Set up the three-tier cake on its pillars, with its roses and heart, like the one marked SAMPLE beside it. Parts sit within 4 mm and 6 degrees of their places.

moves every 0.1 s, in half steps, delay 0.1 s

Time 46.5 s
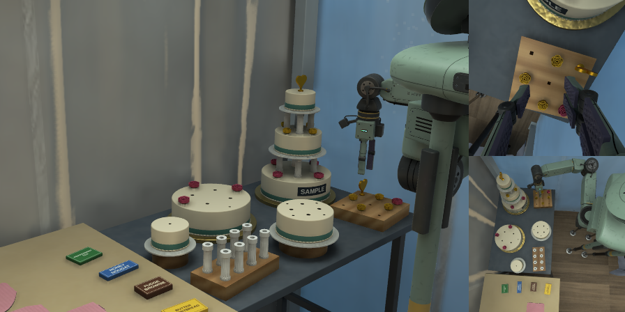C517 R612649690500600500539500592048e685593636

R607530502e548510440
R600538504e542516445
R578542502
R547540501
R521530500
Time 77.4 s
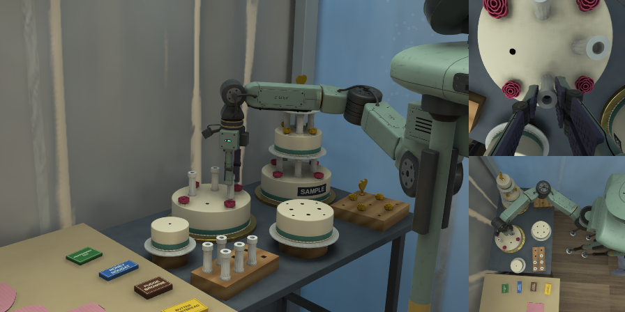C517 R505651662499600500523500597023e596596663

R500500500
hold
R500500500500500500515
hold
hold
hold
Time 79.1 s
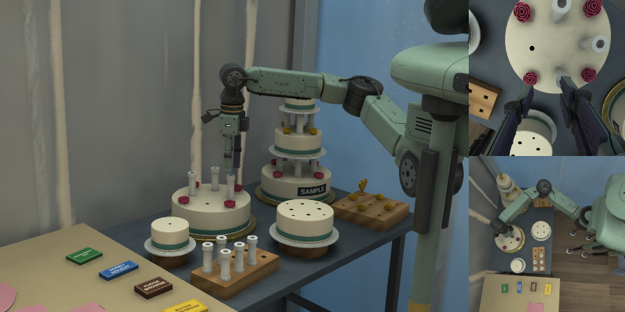C517 R505637650499600500523500597038e593587660

R492512393
R492518393
R494522392
R492524393
R492526396
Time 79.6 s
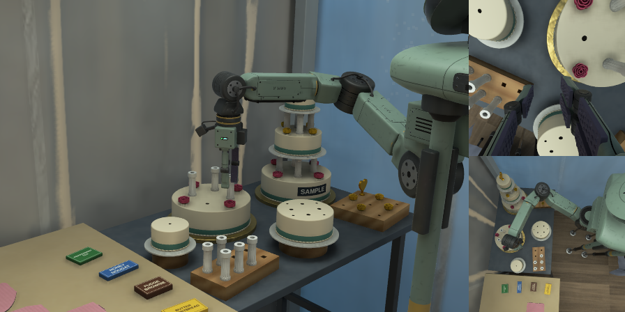C517 R503640622500600501522499598038e585586656

R492528396
R492530396
R494532398
R493538403
R496540418e450520475
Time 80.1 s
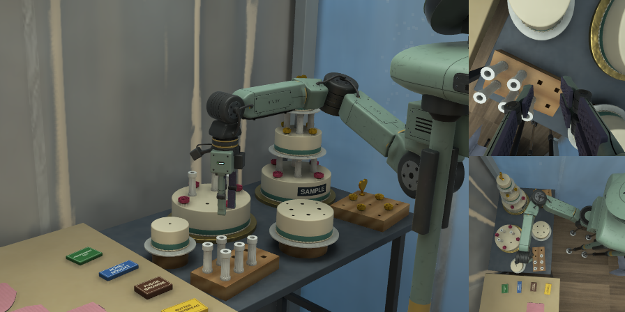C517 R502648594501600501522499598038e571587649

R497538446
R499534469
R499520490
R500506497
hold
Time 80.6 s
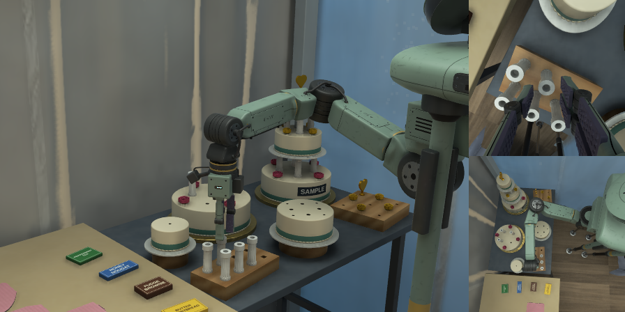C517 R501656584500600500522500598038e566590647

hold
R499516501500502500500
R497530500
R497536500
R500532500
R500518500
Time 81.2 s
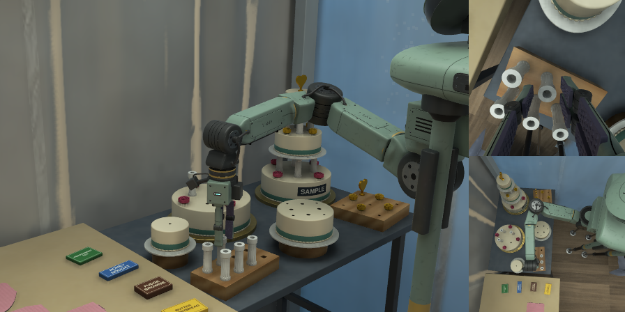C517 R501662584501600500523500597038e565593647

R500506500
hold
hold
R500500500499500501484
hold
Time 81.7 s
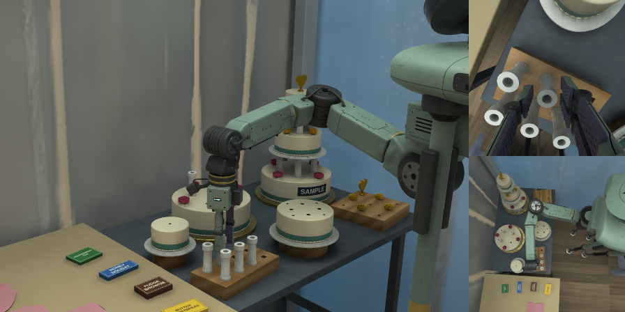C517 R501663584500600500523500597038e565593647

R500500500500500500500
hold
hold
hold
R500490500
R500472500
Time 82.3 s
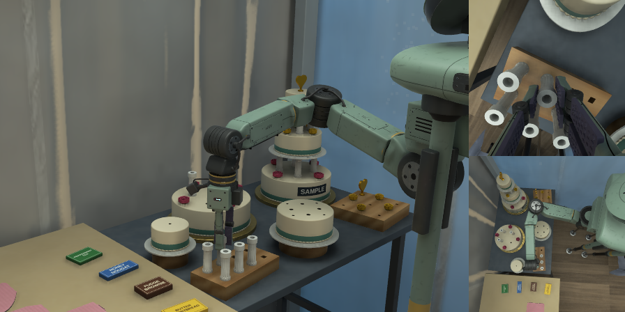C517 R501663584500600500523500597023e565593647

R500452503
R500438508
R496436528
R490440558
R487450584
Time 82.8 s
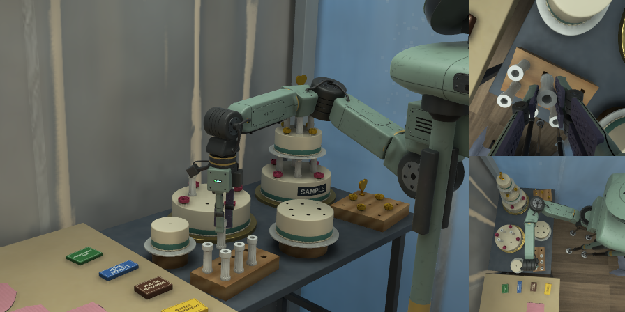C517 R500649588500600500523500597023e569587648

R485458597
R484462604
R482468602
R484472604
R483474607
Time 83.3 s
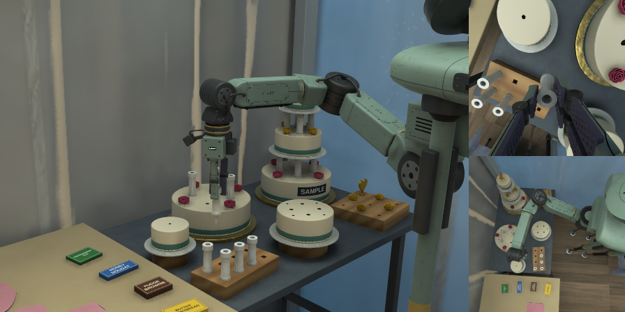C517 R496639614500600499523501597023e578586653

R485478608
R483484607
R483496607
R484512598
R486526577
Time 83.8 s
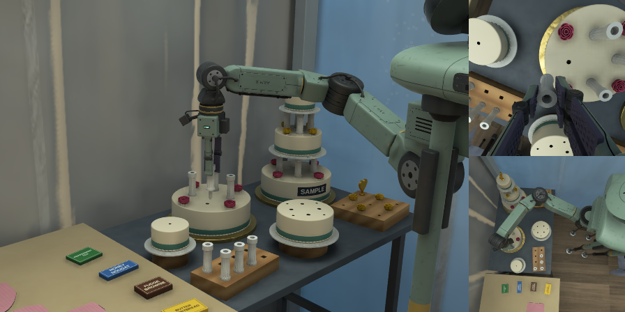C517 R491635642500600499523501597023e579588654

R491534543
R495528518
R498512504
hold
hold
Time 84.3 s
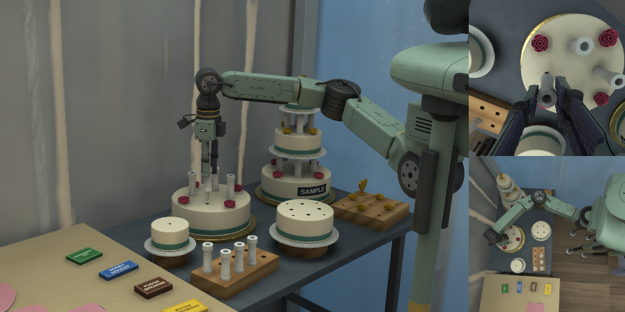C517 R489641651500600500523500597023e579591655

R499506499
R499512499
R501518499
R501522499
R500526500
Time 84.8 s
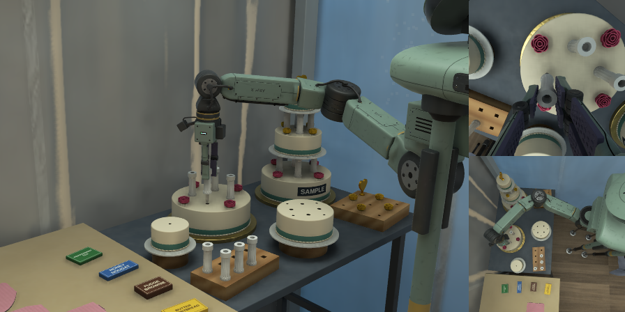C517 R489643650500600500523500597023e579592656

R500530500
R500528500
R500524500
R499514499
hold
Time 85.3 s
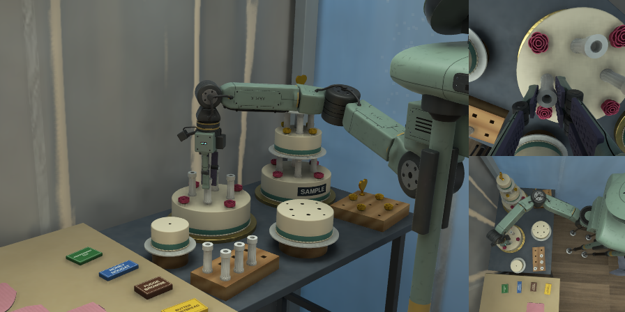C517 R489650650500600500523500597023e579595657

R500500500
hold
R500500500500500500540
R500500500500500500540
R500500500500500500540
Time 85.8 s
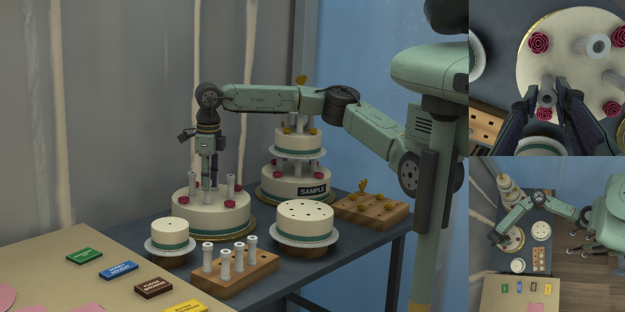C517 R489651650500600500523500597031e579595657

R500500500500500500540
R500500500500500500540
R500500500500500500540
R500500500500500500540
R500500500500500500540
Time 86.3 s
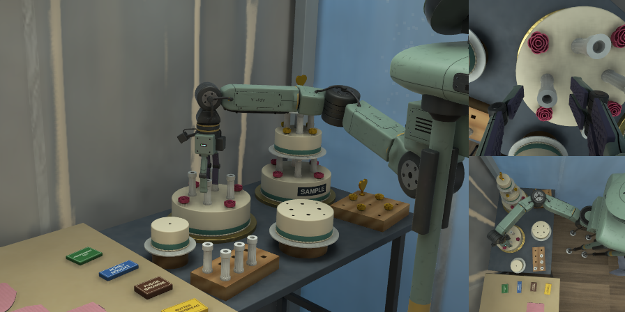C517 R489651650500600500523500597074e579595657

R500500500500500500540
R500500500500500500537
hold
hold
hold
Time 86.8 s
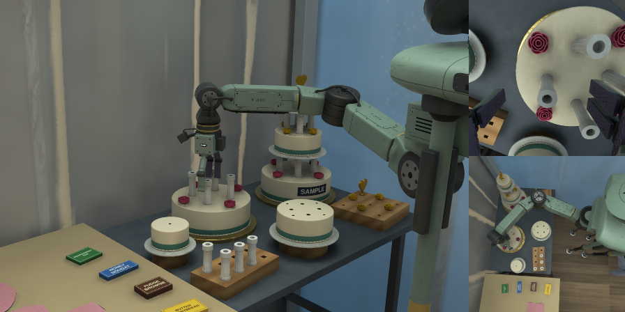C517 R489651650500600500523500597117e579595657

hold
R500496500
R500478500
R500460500
R503456500501498501500
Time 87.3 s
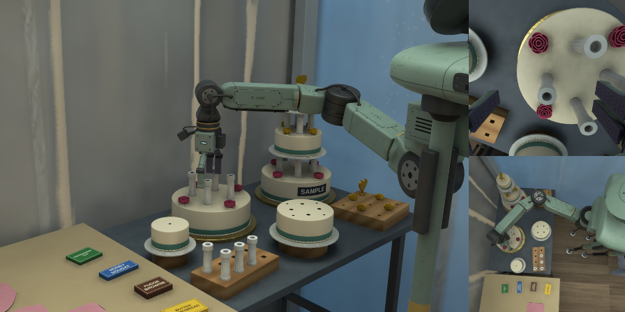C517 R489646650500600500523500597120e579593656

R507462502506496503500
R516480512512490508500
R527496521521484514500
R542508535530480521500
R550512544534474529500e614498534
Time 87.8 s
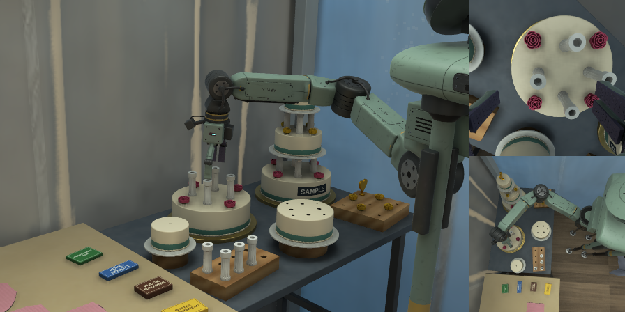C517 R495642655489598514513487598120e591588659

R558512550535470536500e637514535
R563512551532468538500e652522527
R566508543531468537500e655526513
R570508536531466537500e663542501
R574506528531464537500
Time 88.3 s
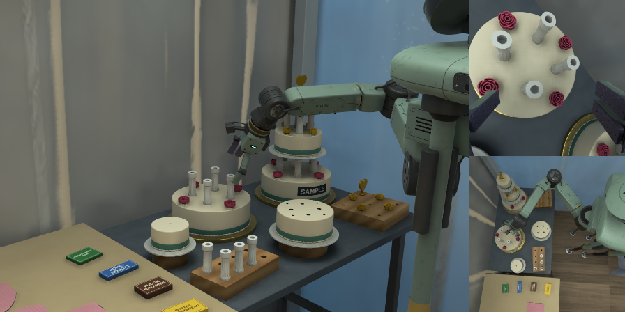C517 R511645667451581533494459591120e630594665

R577502522529464535500
R579500512531464534500
R580500505532464533500
R584498500534464531500
R584494497534466531500e632544399
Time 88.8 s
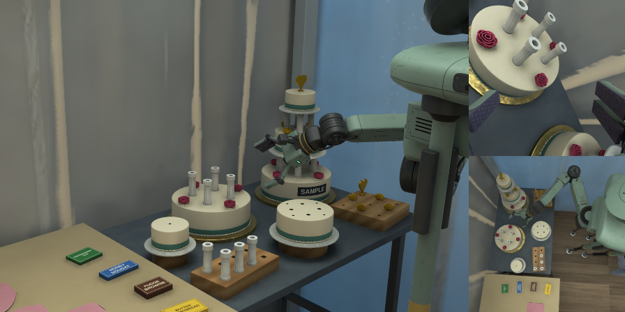C517 R534644670417547529484429568120e672613652

R584494494535468530500e614514394
R581494491534472529500e590476400
R578494488533476524500
R583496487534478523500
R590494483534476523500
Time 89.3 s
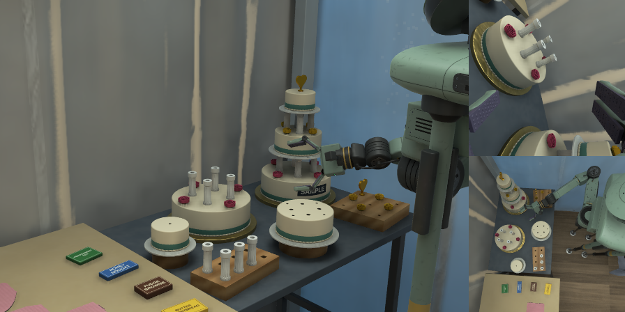C517 R554643667404520520490409541120e695608626

R598496474536474522500e529436431
R607496460539470519500e522446432
R609496447536464516500e517454439
R604494439531460510500
R588492439524462505500
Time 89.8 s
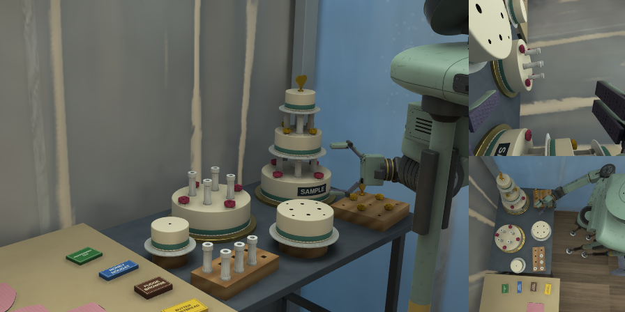C517 R581641655400500495499400509120e702594608

R565492452515470502500
R543494467508478500500
R518498487503486500500
R504500499
hold
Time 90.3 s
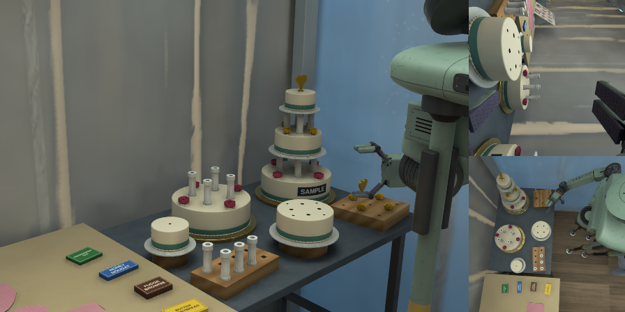C517 R591640647402500478500400500120e701589605

hold
hold
hold
R499500501
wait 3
R492514500
R485530498
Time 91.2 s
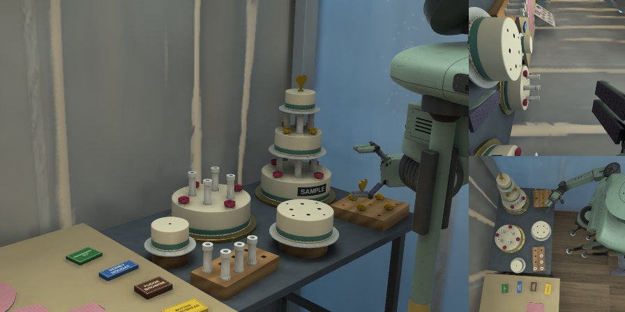C517 R591640648402500478500400500120e701590606

R475548496e500530530
R471558494501502499500e489524545
R466564493e486524550
R466564493e480524556
R468562494e482532552
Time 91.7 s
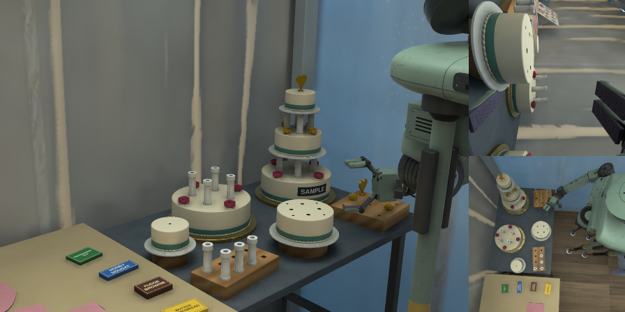C517 R583654646402500479500400500120e699598617

R469556496e481532547
R466536493e480520540
R461518492e481514533
R461504492e486514523
R461500492e491514519
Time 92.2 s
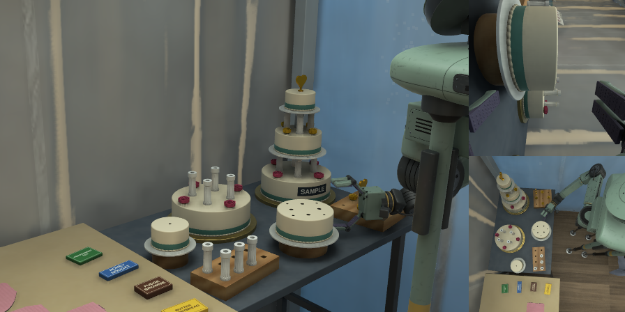C517 R574664644402500479500400500120e694604627

R466498493
R472496493
R485490498
R496482501
R507486507
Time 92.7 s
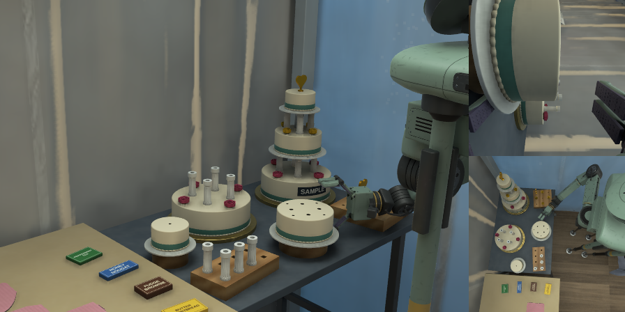C517 R567662643402500479500400500120e693605630

R513492515
R515498519
R515500519
R513500515
R513504515
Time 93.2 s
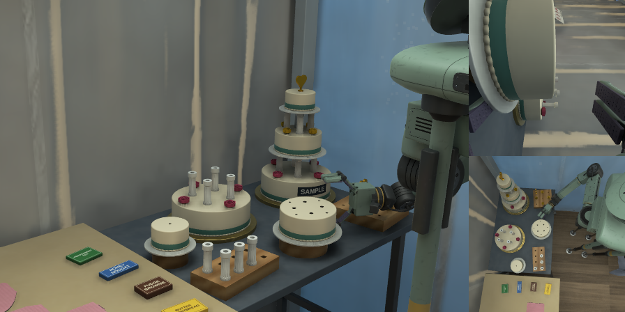C517 R570661647402500479500400500120e693603629

R508512509
R503522503
R497522497
R493518493
R488510484
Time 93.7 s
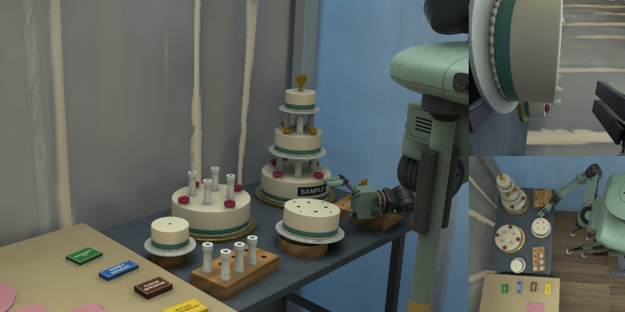C517 R571666648402500479500400500120e692606630

R483502478
R483500478
R484502482
R489500488
R496500496
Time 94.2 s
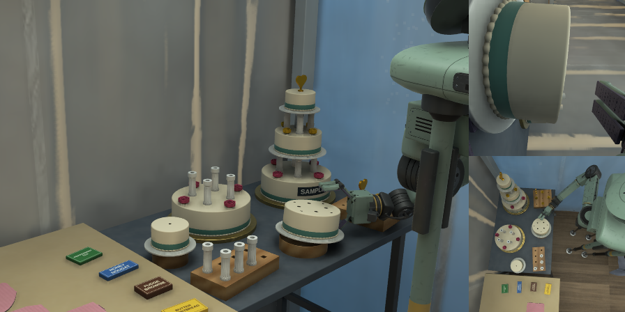C517 R567666643402500479500400500120e692609631

hold
hold
hold
R500500500500500500460
R500500500500500500460
R500500500500500500460
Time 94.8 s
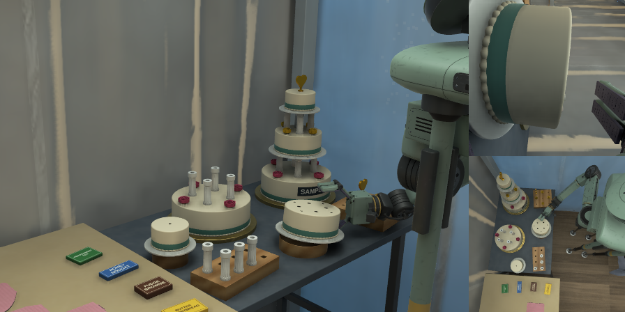C517 R567667643402500479500400500113e692609631

R500498500500500500460
R500498500500500500460
R499496499501498501460
R497498497501498501463
R497498497499500501500
